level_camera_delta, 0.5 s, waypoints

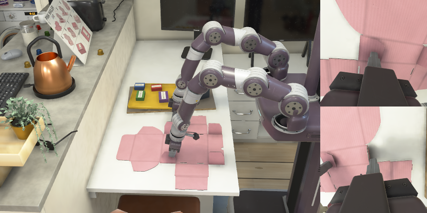R 13 1093 1491, -22 97 -6, 7 7 100, 0. L -5 1141 1290, -20 97 17, 12 -15 98, 0. Base. Camera 1164, -3 56 83, 100 5 0

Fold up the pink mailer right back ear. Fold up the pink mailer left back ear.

R494525450493498500500 L499509500500500500501 B500500500
